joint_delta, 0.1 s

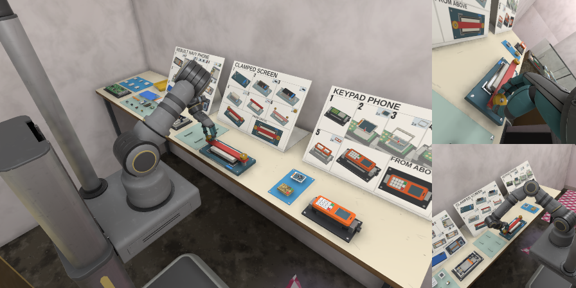R joints 6 55 55 96 116 -93 -17, 426 140 63, 0 0 -100, -5 -100 0, 22, tips 13 22 104, 20 56 105, 5 58 105. Torso joints 566. Base. Camera -132 -576 680, 51 62 -59, 73 -68 -9

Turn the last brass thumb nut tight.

R488560480358644432696484t502516496i499492498m500492497 B500500500
